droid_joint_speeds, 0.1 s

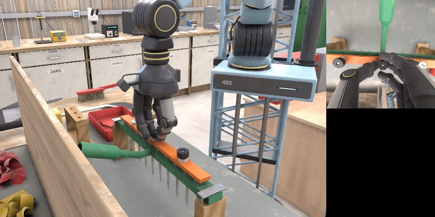R joints -14 27 -35 118 23 42 89, 600 -142 175, 0 -1 -100, -56 -83 1, 21, tips 0 -17 174, 30 5 173, 0 27 180, -30 3 173. Torso joints 524. Camera 1210 144 495, -85 -38 -36, -40 92 -1

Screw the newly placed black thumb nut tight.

[0.00, 0.00, 0.00, 0.00, 0.00, 0.00, 0.00, 0.86, 0.000, -0.167, 0.060, 0.000, 0.011, 0.000, 0.000, 0.233, 0.071, 0.000, 0.000, 0.000, 0.000]
